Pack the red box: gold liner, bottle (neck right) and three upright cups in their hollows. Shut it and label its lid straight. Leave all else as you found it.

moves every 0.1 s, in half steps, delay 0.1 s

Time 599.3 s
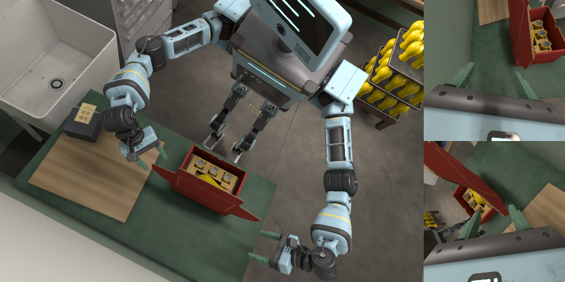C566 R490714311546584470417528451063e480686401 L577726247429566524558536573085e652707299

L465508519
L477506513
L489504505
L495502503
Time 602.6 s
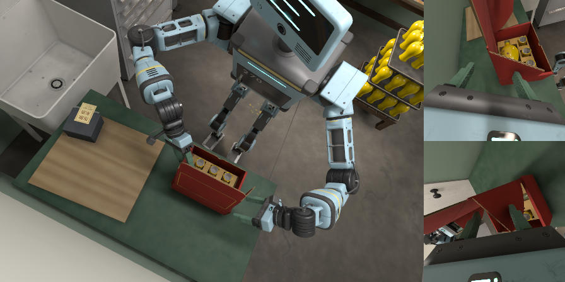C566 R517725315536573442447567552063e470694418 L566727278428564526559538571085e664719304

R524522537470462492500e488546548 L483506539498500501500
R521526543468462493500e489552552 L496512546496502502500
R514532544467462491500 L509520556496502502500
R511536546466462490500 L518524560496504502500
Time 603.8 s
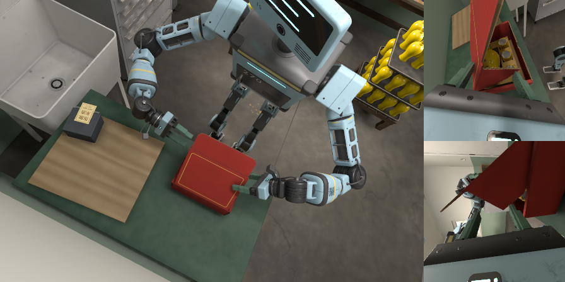C566 R518737343586518452477597494063e471726446 L570740304427564525563548561085e679727311

R527458525533496458500 L508530512496504500500
R536470511525496468500 L506526508496504500500
R547482495516498483500 L508526507496504502500
R551492487512500492500 L507522505498504501500
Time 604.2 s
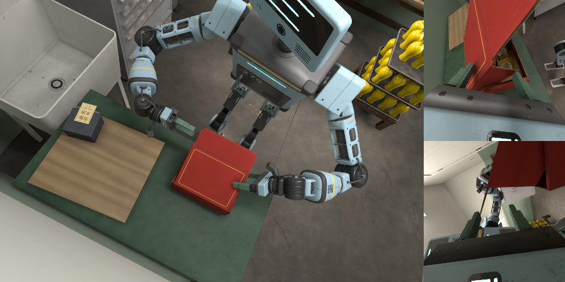C566 R524728348590501457507598517063e472726449 L572746307427564525565551557085e683729314

R544494486507500497500 L505518502497502499500
R531496490 L503512501497502499497
R514500493 L502506499499500498496
R504500498500500500500 L499502498502500499500
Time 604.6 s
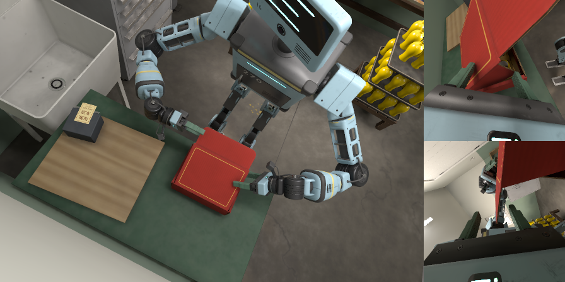C566 R533727346590500457511597523063e472727445 L573749308427564525565553554083e684730315

R500500500 L499502498
L499502498500500500503
hold
hold
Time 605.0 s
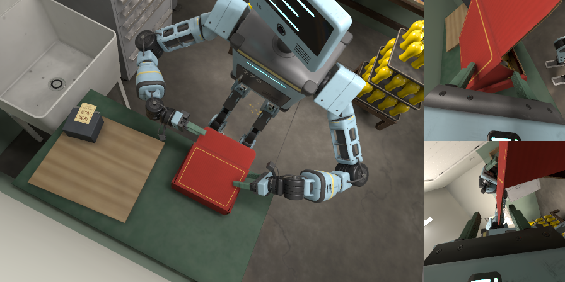C566 R533727346590500457511597523063e472727445 L573749308428564526566553554082e684730315

L499500498500498500497
hold
L500502500
R500500500500500500460 L500500500502500499480
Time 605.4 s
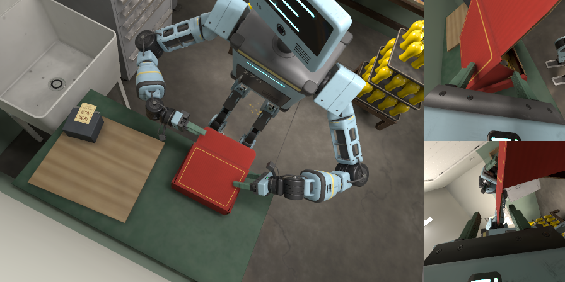C566 R533727346590500457511597523063e472727445 L573749308427564525565553554082e684730315

R501502502495500503460 L504492498
R501504502487500506460 L507482497
R503504505477500511467 L514464493499498498500
R505506506468500516500 L518442491499496498500
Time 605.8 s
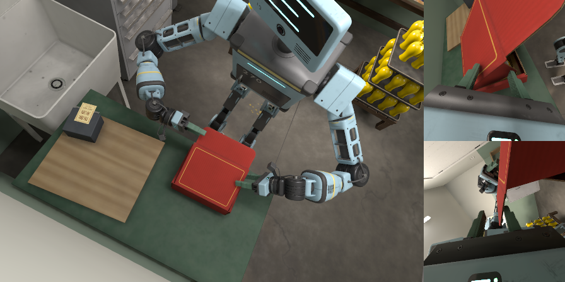C566 R533727346590500457509598519033e473728445 L574747307428564526566552555062e685729315

R506510508462502518500 L514422498498492496500
R503514507459500517500e509512509 L507414505498488492500
R503516507458500518500e511514508 L493420519497482488500
R503516505457500521500e511520508 L478434528495474485500
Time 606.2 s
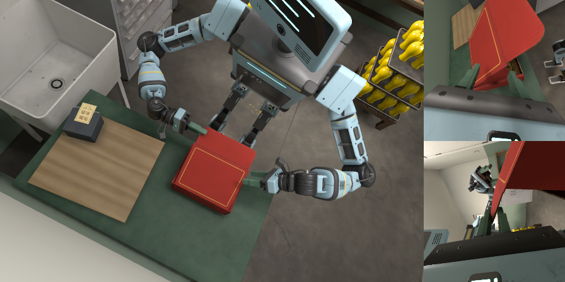C566 R534729347590500457496600493015e474731447 L576732307428567521564551558062e686722312

R503520505453500522500e512524507 L461458543493466481500
R502520504451500523500e514524507 L448474554494460478500
R501520502451502523500 L437490563494458478500
R500522500451502523497 L431502569495460480500
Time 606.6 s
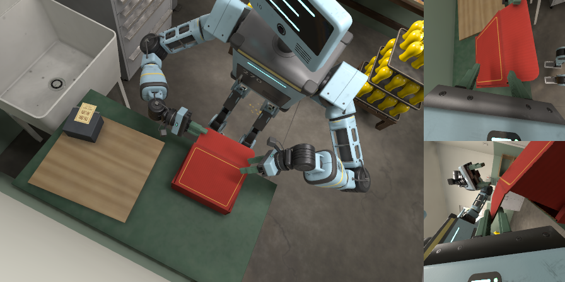C566 R535733349590500457481590461016e477735448 L569722315436576502556545570062e671716304

R499522498451500523500 L430514571494464483500
R498522496451500523500 L434524565495468485500
R497522495451500523500 L442536541497476488500
R497520493451502523500 L453546518498486492500
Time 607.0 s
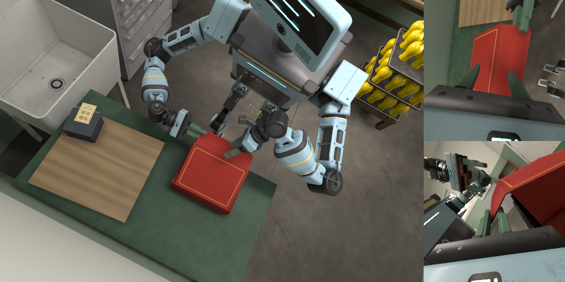C566 R535738348590500457468567433017e481741449 L554725330449584483541542581062e639714302

R497520490451502523500 L464552499
R497518488451502523500 L472550491
R496516487451500523500 L478542491
R496514487455500522500 L481532493
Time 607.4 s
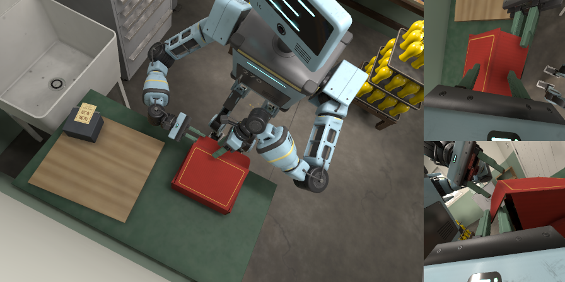C566 R534742347590500457460534415017e485746447 L546735331453586479538541583062e631717305

R497512488466502516500 L487520495
R499506494477500511500 L494512496
R501502497487500506500 L497508499
hold
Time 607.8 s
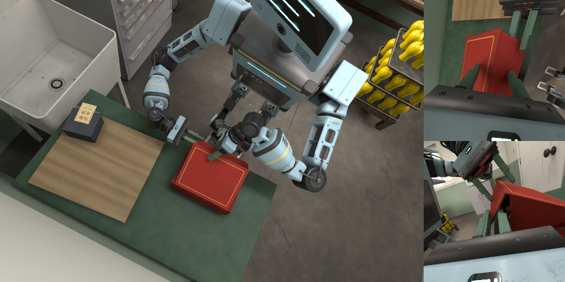C566 R533745344590500457457506410016e488749445 L543740330453586479538541583062e630720306

hold
hold
hold
R501498502509500496508 L499502498
R502498504520500490500 L498502496
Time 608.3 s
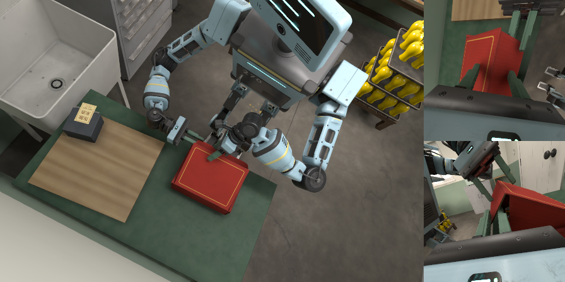C566 R533745344590500457457504410016e488749445 L543740330453586479538541583062e630720306

R500500504536500483500 L497504495
R495500504549500477500
R489498510552500475500
R482498513547500478500
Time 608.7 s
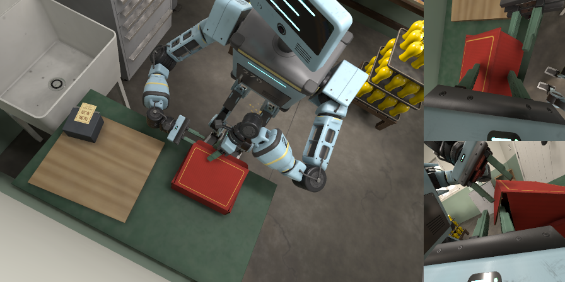C566 R533745345590500457459531414024e486747446 L543741330453586480538541583062e631720306

R466500521531500485500
R449502524515500495500
R439502516506500504500e477474513
R436502500502498513500
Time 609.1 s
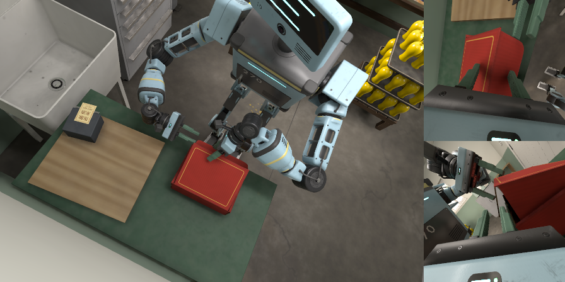C566 R526745350590500457464555425024e482743450 L543741330453586480538540583062e631720306

R434502469500496527500
R434504441498494538500
R436508422500492547500
R440514411500492551500
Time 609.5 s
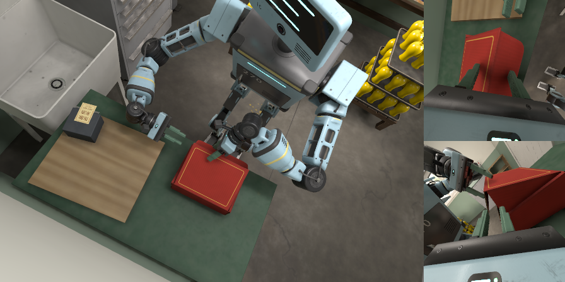C566 R512745344590516459457548424024e478736442 L543741330453586480538541583062e630720306

R444516402498492552500
R449520398499494554500
R459524396499494554500
R470528397500494551500
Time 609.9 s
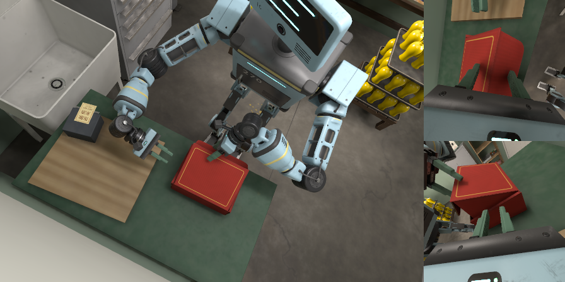C566 R500749324580548464447530421024e478724417 L542741330453586480538540583062e630720306

R488532401500494547500
R502534408498496543500
R513532425499496534500
R518526445499496525500
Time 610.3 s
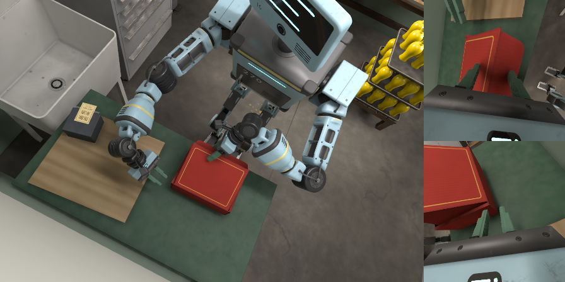C566 R496755304561572467443511418024e490711393 L542741330453586480538540583062e630720306

R522524454500498518500
R526522461501500515500e582468441
R532518469499500512500e566480457
R534516479e542496476
